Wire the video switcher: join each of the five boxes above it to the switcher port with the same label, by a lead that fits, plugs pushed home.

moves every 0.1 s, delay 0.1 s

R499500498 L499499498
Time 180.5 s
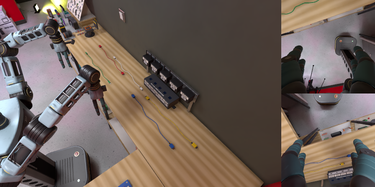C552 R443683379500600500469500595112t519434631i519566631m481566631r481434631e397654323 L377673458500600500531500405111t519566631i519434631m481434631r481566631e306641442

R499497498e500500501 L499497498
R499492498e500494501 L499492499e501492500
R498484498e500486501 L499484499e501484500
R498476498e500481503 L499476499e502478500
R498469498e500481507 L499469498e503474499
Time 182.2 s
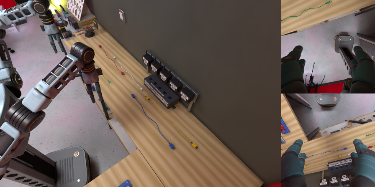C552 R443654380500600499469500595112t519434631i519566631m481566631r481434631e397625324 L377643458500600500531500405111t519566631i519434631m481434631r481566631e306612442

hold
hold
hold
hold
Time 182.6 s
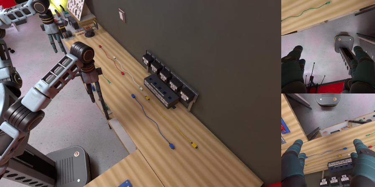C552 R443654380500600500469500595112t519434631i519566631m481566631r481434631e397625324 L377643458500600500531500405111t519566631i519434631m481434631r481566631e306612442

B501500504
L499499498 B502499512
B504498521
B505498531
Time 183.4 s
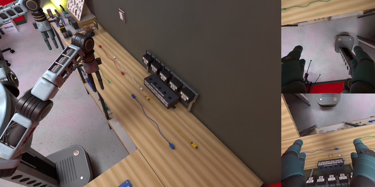C552 R439653400500600500453500588112t519434631i519566631m481566631r481434631e404625338 L360643466500600500548500412111t519566631i519434631m481434631r481566631e293612438

B512496569
B513495574
B514495577
B515495579
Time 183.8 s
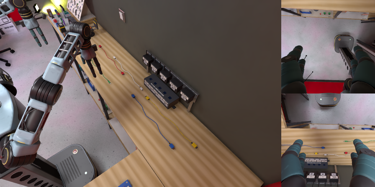C552 R428654425500600500434500575112t519434631i519566631m481566631r481434631e408625356 L337643472500600500566500425111t519566631i519434631m481434631r481566631e278612429

B515495580
B515495581
B514495579
B514495577
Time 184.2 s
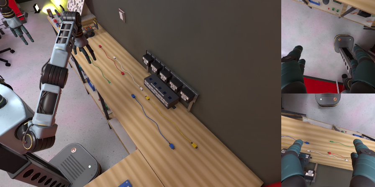C552 R411654449500600500418500557112t519434631i519566631m481566631r481434631e408625377 L311643473500600500582500443111t519566631i519434631m481434631r481566631e264612417

B513495573
B512496568
B511496562
B510496555
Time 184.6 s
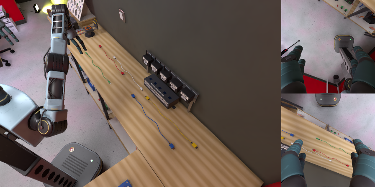C552 R391653466500600500408500539112t519434631i519566631m481566631r481434631e403625394 L289643468500600500592500461111t519566631i519434631m481434631r481566631e254612403

B509496548
B507497539
B505498530
B504499521
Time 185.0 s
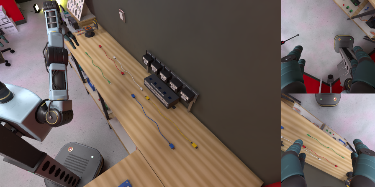C552 R379654474500600500404500527112t519434631i519566631m481566631r481434631e399625404 L277643463500600500596500473111t519566631i519434631m481434631r481566631e250612395

B502499511
hold
hold
hold
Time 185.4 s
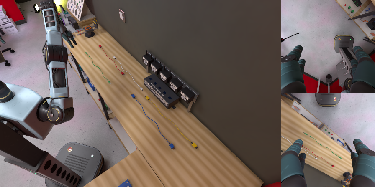C552 R376654475500600500403500525112t519434631i519566631m481566631r481434631e399625406 L275643462500600500597500475111t519566631i519434631m481434631r481566631e250612393

hold
hold
hold
L499502500501500500500
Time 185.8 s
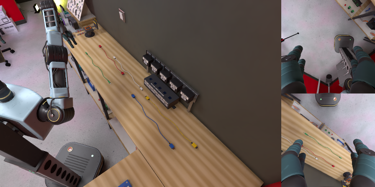C552 R377653475500600500403500526112t519434631i519566631m481566631r481434631e399625406 L275643462500600500597500475111t519566631i519434631m481434631r481566631e250612393

L495509502503499501500
L488520506505499502500
L482532511508499503500
L479545516512500504500
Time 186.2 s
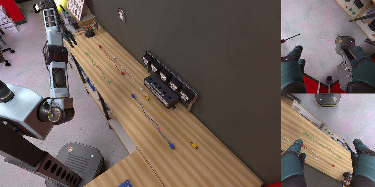C552 R377653474500600500403500526112t519434631i519566631m481566631r481434631e399625406 L271649464498600505597503476111t519566631i519434631m481434631r481566631e246615392

L482557520516503504500
L491568521519509503500
L505579522522517502500
L519589522524528503500
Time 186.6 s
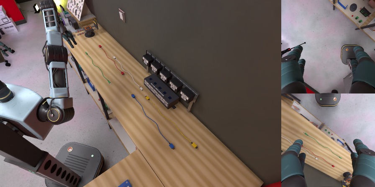C552 R377653474500600500403500526112t519434631i519566631m481566631r481434631e399625406 L266672473496597525594512469111t519566631i519434631m481434631r481566631e236625390

L531596518523540505500e472551506
L545598509522550507500e476554511
L566593494523559506500e481556514
L589580476525564501500e487552514
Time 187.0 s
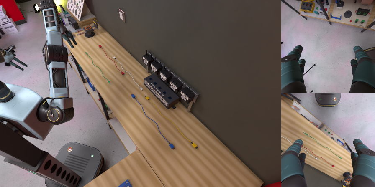C552 R377654475500600500403500526112t519434631i519566631m481566631r481434631e399625406 L276701479506589546572529437111t519566631i519434631m481434631r481566631e229638391

L596557466526557491500e491541510
L572531472521536477500e496523501
L531510489513512467500
L493497504505496462500
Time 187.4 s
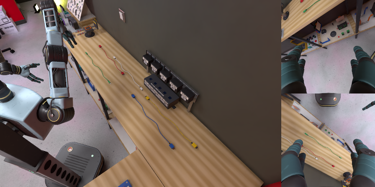C552 R377653474500600500403500526112t519434631i519566631m481566631r481434631e399625406 L305719471549567556536544417111t519566631i519434631m481434631r481566631e225653394

L470490509500489461500
L461486506498488463500e500488477
L459484500498490467500e500491477
L461484494498492471500e500494477
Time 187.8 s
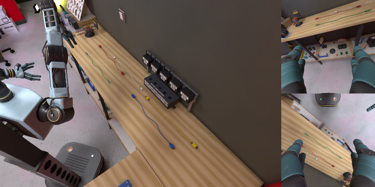C552 R377654475500600500403500526112t519434631i519566631m481566631r481434631e399625406 L294715474566541564561522424111t519566631i519434631m481434631r481566631e225649385

L465485490498495476500e501495482
L470487488499496480500e501496485
L477490489499498485500e501497490
L485493492499499490500e500499493
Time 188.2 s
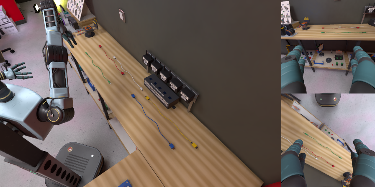C552 R377653474500600500403500526112t519434631i519566631m481566631r481434631e399625406 L283710470571524567568504427111t519566631i519434631m481434631r481566631e225646379

L492496495
L498498497500500498500
hold
hold
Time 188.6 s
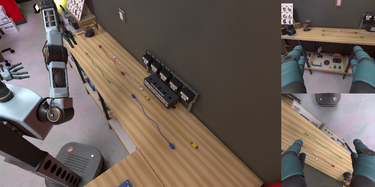C552 R377654474500600500403500526112t519434631i519566631m481566631r481434631e399624406 L281709469571521567568500427111t519566631i519434631m481434631r481566631e225646378

L501499499
hold
hold
L502498498
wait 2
L501499498
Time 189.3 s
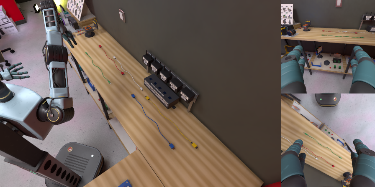C552 R377653474500600500403500526112t519434631i519566631m481566631r481434631e399624406 L282709469571521567568500427111t519566631i519434631m481434631r481566631e225646378

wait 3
R502502498499500501500
R505508499497500504500
R508516499495499509500
R512526499492499515500
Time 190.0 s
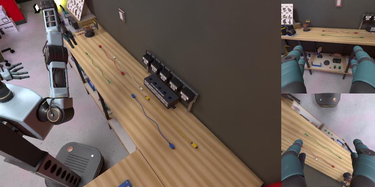C552 R377655475498600498403498526112t519434631i519566631m481566631r481434631e401625407 L281709469571521567568500427111t519566631i519434631m481434631r481566631e225646378

R515534499489500520500
R518542497486500525500
R520548494485501530500
R521552490484503535500
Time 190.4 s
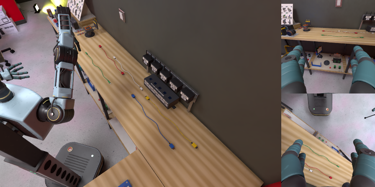C552 R381665475478597486405482526112t519434631i519566631m481566631r481434631e410629409 L282709469572521567568500427111t519566631i519434631m481434631r481566631e225646378

R523553486484506539500
R526552482483509542500
R530549478484513545500e569558485
R535546474484518546500e570563473
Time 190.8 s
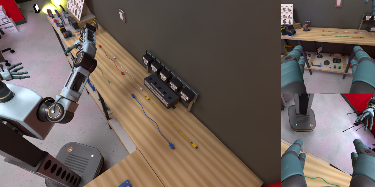C552 R388685470433568470427446541112t519434631i519566631m481566631r481434631e437647409 L282709469572521567568500427111t519566631i519434631m481434631r481566631e225646378

R542541470485522546500e569565458
R549537467486527544500e563560446
R558533463486531540500e556554434
R566531459485534534500e548546423
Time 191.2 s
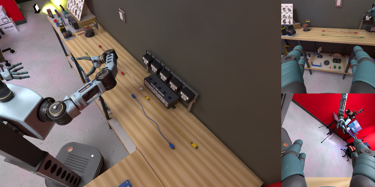C552 R402698461403518486477428566112t519434631i519566631m481566631r481434631e460668392 L282709469572521567568500427111t519566631i519434631m481434631r481566631e225646378

R573529452483535528500e539535412
R576527446482535522500e530521409
R575522440481534518500e520504408
R571516437482533513500e510490410
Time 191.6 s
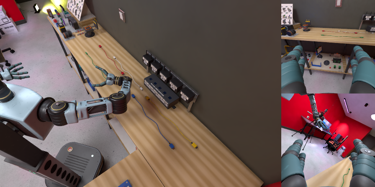C552 R424707448403488522525442577112t519434631i519566631m481566631r481434631e471676369 L282709469572521567568500427111t519566631i519434631m481434631r481566631e225646378

R565510435481531509500
R558506433480527506500
R550503432478523505500e488456437 Le500500501
R542501433477520505500e484449450
